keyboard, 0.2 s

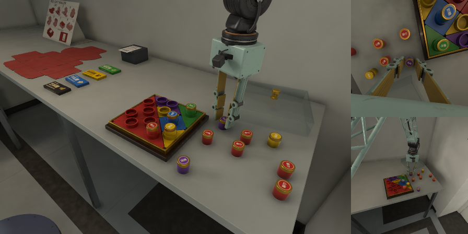R 166 371 537, 0 100 0, -53 0 85, 42. Base. Camera 1236, 1 57 82, 100 -1 0

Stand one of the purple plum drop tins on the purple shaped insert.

> x14
